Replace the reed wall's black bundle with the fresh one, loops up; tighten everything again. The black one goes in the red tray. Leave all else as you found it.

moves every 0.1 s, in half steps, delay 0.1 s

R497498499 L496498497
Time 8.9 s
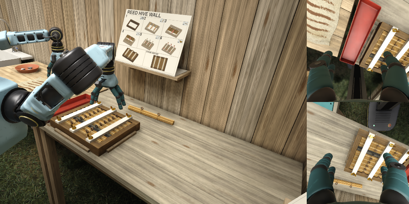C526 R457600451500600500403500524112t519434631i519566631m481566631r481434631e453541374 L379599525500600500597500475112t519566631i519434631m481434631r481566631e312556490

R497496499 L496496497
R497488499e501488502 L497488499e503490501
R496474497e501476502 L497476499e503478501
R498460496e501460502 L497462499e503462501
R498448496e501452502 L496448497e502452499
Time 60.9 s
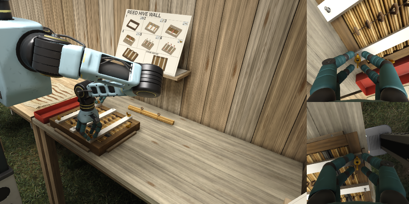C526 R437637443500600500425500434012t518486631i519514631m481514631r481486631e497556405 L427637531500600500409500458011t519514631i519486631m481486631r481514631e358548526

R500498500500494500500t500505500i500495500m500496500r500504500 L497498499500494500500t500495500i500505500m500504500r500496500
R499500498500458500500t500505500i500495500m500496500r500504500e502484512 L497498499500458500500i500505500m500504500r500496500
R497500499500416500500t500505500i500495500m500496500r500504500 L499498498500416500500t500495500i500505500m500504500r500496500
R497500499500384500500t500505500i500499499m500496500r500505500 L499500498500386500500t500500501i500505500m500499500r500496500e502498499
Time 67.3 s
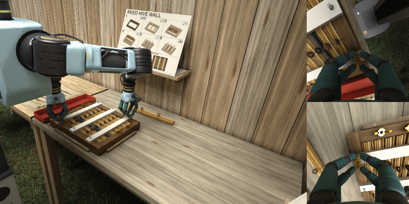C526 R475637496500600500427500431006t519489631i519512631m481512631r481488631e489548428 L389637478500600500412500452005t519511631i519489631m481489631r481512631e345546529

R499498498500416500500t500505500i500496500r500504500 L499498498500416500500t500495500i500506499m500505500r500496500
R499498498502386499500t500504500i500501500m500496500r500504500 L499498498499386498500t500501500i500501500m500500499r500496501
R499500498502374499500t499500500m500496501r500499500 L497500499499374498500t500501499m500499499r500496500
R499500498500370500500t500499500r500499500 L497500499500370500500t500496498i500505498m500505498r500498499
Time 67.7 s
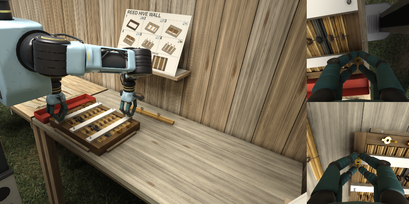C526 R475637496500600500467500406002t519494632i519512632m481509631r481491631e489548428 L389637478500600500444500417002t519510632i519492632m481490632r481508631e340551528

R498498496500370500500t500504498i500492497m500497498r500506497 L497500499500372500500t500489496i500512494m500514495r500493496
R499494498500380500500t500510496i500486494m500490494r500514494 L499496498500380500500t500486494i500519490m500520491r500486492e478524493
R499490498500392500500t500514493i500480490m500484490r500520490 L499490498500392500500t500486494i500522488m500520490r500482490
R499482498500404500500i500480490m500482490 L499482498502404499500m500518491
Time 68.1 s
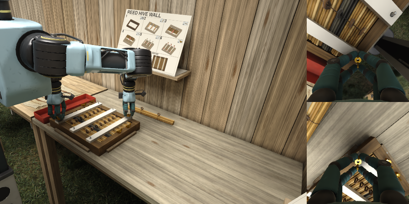C526 R475637496500600500539500408000t519495631i519510631m481507630r481492630e489548428 L389637478500600499514499401000t519507631i519493631m481493631r481508631e336556527

R501476497500416500500e503482501 L500476500500416500500
R504466495502442499500m500483491 L502464512500436500500i500520489
R511460490500468500500 L507456535500456500500
R529464473500484500500 L518464577500466500500
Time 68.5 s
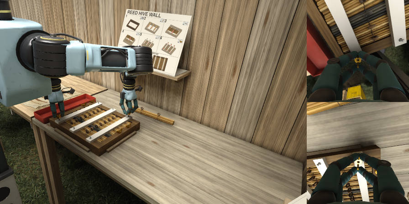C526 R476633496500600500575500434000t519496630i519510631m481507630r481493630e490545427 L389632480500600499557499418000t519507631i519493631m481493631r481507630e332555527

R547478457500490500500 L526480615501466502500
R557508450500492500500 L535494644501462502500
R552534457500492500500 L535504649500462500500
R534552471 L529530620502470499500
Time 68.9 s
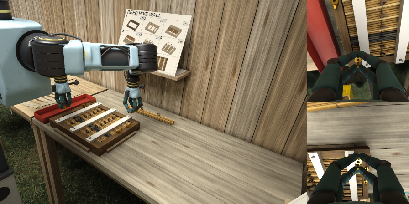C526 R483630489500600500579500439000t519496630i519510631m481507630r481493630e494544420 L393629499500600499573500432000t519507631i519493631m481493631r481507630e326551527

R515556485 L518558581502480499500
R503550494500498500500 L507568539
R498538496 L500562513502496499500
R498522496 L498538501
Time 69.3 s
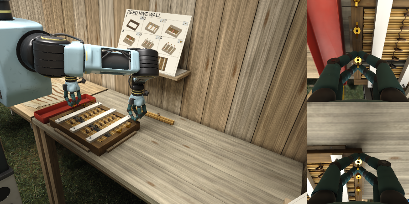C526 R487640487500600500581500441000t519496630i519510631m481507630r481493630e494548420 L397638513500600499581500441000t519507631i519493631m481493631r481507630e327554527

L498520496
hold
L499500498502500499500
L499500498
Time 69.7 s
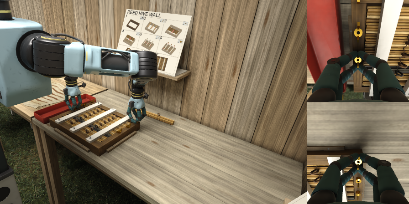C526 R486641487500600500581500441000t519496630i519510631m481507630r481493630e493549420 L396641513500600499581500441000t519507631i519493631m481493631r481507630e328555526

Lt499491496i500516492m500512495r500488494
Rt500506497i500489495m500492496r500509496 Lt500495498i500508496m500506497r500494497
Rt500499500i500499500m500499500r500500501 Lt501500500i500501500m500501500r500499500
Rt500498500i500502500m500502500r500498500 Lt500502500i500498500m500498500r500502500
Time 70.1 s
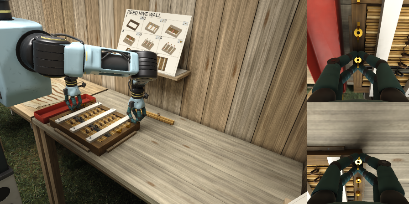C526 R486641487500600500581500441000t519495631i519510631m481507630r481493630e493549420 L396641513500600500581500441000t519507631i519492631m481493631r481508631e328555526

Rt500496500i500504500m500504500r500496500 Lt500504500i500496500m500496500r500504500
Rt500488500i500511500m500511500r500489500 Lt499505500i500494500m500495500r500505500
Rt500475500i500522500m500523500r500476500 Lt500505500i500495499m500495500r500505500
Rt500480500i500516500m500519500r500482500 Lt500503500i500497499m500497500r500502500
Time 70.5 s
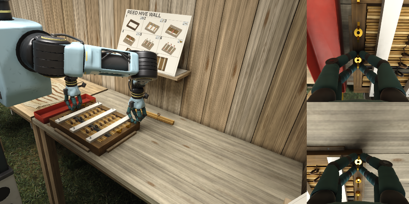C526 R486642487500600500581500441014t519487631i519517631m481514631r481486631e493549420 L396641513500600500581500441008t519512631i519488632m481489631r481512631e328555526

R499498498i500509500m500512500 Lt500501500
hold
Rr500499500
R494482501 L499482498
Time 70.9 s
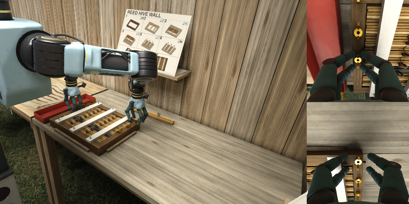C526 R486642487500600500581500441043t519470631i519529631m481529631r481470631e493549420 L396641513500600500581500441012t519514631i519486631m481486631r481514631e328555526

R485454501 L499454498e494474505
R455440508 L486432503500488500500
R410452518 L463426511500464500500
R368474529 L439440516500434500500
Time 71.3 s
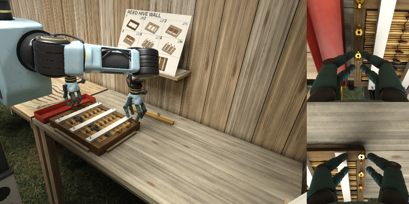C526 R480634488500600501581500441043t519470631i519529631m481529631r481470631e494545420 L395632513500600500585500447012t519514631i519486631m481486631r481514631e323550527

R344488534 L424462524500406500500
R338496535e447504580 L418482525498388501500
R338498535 L418492525499378503500
R340500535 L419494522499376503500
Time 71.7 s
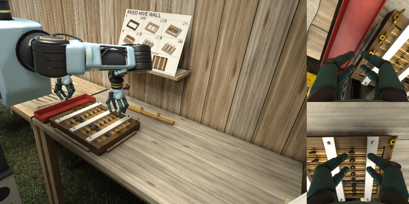C526 R454633494501600500581499441043t519470631i519529631m481529631r481470631e486545433 L382627518501600500600499504012t519514631i519486631m481486631r481514631e309547522

R340498535 L422494523499376503500
R341498534 L425496521501382502500
R341498532 L433496519501394502500
R351508531 L450496513501420502500
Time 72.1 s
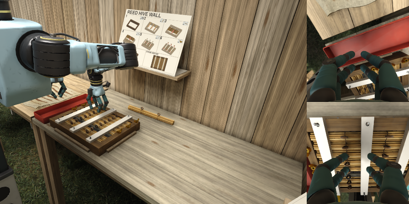C526 R427633501500600500581499441043t519470631i519529631m481529631r481470631e471548446 L369627522501600500574500567012t519514631i519486631m481486631r481514631e297545515

R371524525 L471496506500454500500
R406540520
R448554509
R479548502
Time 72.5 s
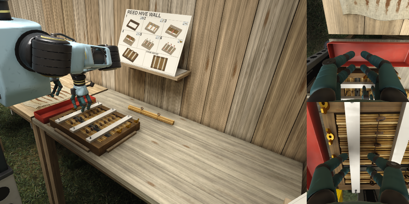C526 R408638505500600499581499441043t519470631i519529631m481529631r481470631e456554452 L365626523501600500559500581012t519514631i519486631m481486631r481514631e294544513

R496532497
hold
hold
hold
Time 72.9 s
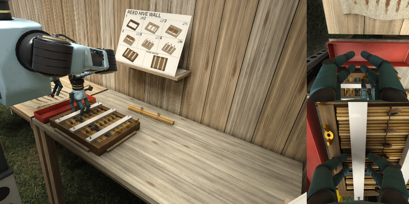C526 R407642505500600500581500441043t519470631i519529631m481529631r481470631e454556452 L365626523501600500559500581012t519514631i519486631m481486631r481514631e294544513

hold
hold
L503500496
hold
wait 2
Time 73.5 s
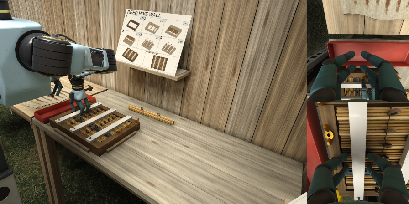C526 R407642505500600500581500441043t519470631i519529631m481529631r481470631e454556452 L365627522501600500559500581012t519514631i519486631m481486631r481514631e294544513

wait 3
R503500496t500505500i500495500m500496500r500505500
hold
R503500496m500496500
Rt500505500i500495500m500496500r500505500
Ri500495500m500496500r500505500
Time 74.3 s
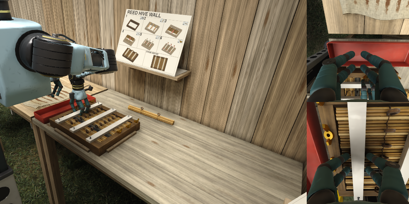C526 R408642504500600500581500441035t519475631i519526631m481525631r481474631e455556452 L365627522501600500559500581012t519514631i519486631m481486631r481514631e294544513

Rt500504500i500495500m500496500r500505500
R501494497t500504500i500495500m500496500r500505500
R501488497t500499500i500495500m500501500r500505500
R501480497t500501500i500498500m500499500r500501500
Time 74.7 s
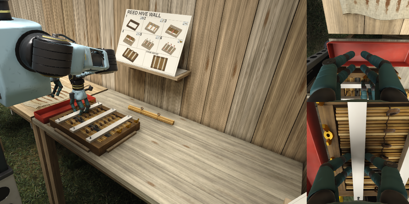C526 R408642504500600500581500441027t519479631i519522631m481522631r481478631e455556452 L365627523501600500559500581012t519514631i519486631m481486631r481514631e294544513

R501472497t500508498i500487496m500486496r500513496
R499466498t500517494i500475489m500475490r500524489
R503460496t500521491i500468484m500468485r500532484
R517454484m500470485
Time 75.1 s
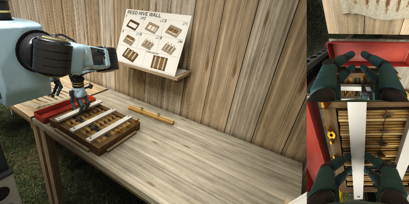C526 R408638505500600500581500441024t519480631i519520631m481521631r481480631e457553452 L365627523501600500559500581012t519514631i519486631m481486631r481514631e294544513

R536450470
R570464445r500530485
R602480424
R623494408
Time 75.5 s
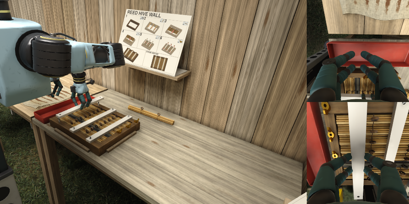C526 R415631499500600501581500441023t519481630i519520631m481520631r481481631e469547447 L365627523501600500559500581012t519514631i519486631m481486631r481514631e294544513

R630500400
R629502398e600472402
R629504398e589474394
R630504400e580472386
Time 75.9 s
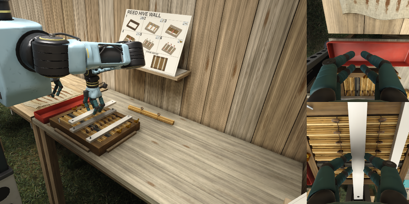C526 R437630484500600501581501441023t519481630i519520631m481520631r481481631e488543431 L366627522501600500559500581012t519514631i519486631m481486631r481514631e294544513

R632502399
R632502399
R632502399
R632504399
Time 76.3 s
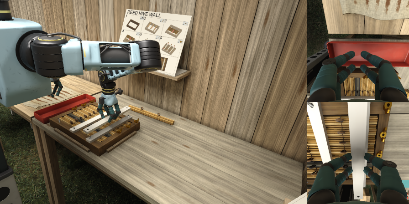C526 R459631467500600501581501441023t519481630i519520631m481520631r481481631e499539408 L365627523501600500559500581012t519514631i519486631m481486631r481514631e294544513

R627510402
R607538415e508516394
R583572434e500536439
R550598458e497544486
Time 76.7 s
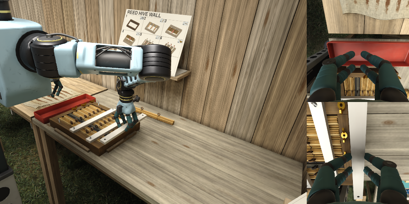C526 R479634452499600501581501441023t519481630i519520631m481520631r481481631e501541389 L366626522501600500559500581012t519514631i519486631m481486631r481514631e294544513

R526604480e495550516
R507590492e493550526
R500568496e493542522
R498540496e495528512
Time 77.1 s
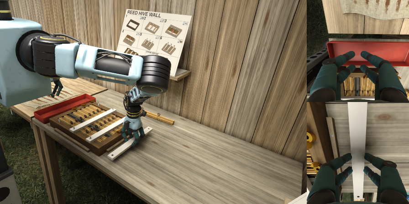C526 R484651449499600500581500441023t519481630i519520631m481520631r481481631e500549392 L366627523501600500559500581012t519514631i519486631m481486631r481514631e294544513

L498498496
hold
hold
hold
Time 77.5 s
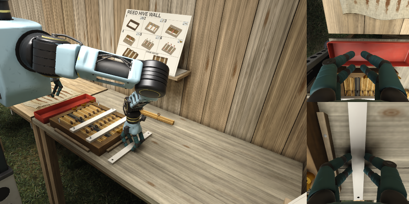C526 R484654449500600500581500441023t519481630i519520631m481520630r481481631e500550392 L365627522501600500559500581012t519514631i519486631m481486631r481514631e294544513

Rt500514495i500476490m500477490r500523490
Rt500505499i500492498m500492498r500508498
Rt500499500i500501500m500501500r500499500
Rt500497500i500503500m500503500r500497500
Rt500496500i500505500m500505500r500495500
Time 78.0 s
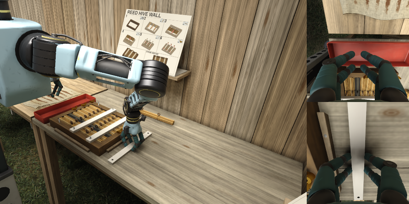C526 R484654449500600500581500441028t519478631i519522631m481522631r481478631e500550392 L365627522501600500559500581012t519514631i519486631m481486631r481514631e294544513

Rt500492500i500509500m500508500r500491500
Rt500492500i500510500m500509500r500490500
Ri500510500m500509500r500490500
Rt500498500i500507500r500493500
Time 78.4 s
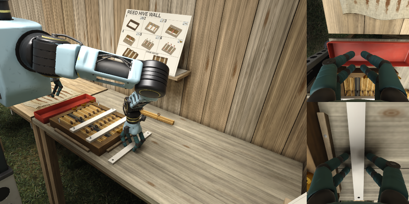C526 R484654449500600500581500441044t519470631i519530631m481530631r481470631e500550392 L365627522501600500559500581012t519514631i519486631m481486631r481514631e294544513

Ri500505500
Rt500502500i500497500m500497500r500503500
Rt500508499i500485498m500486498r500515498
Rt500515497i500474494m500475494r500526494
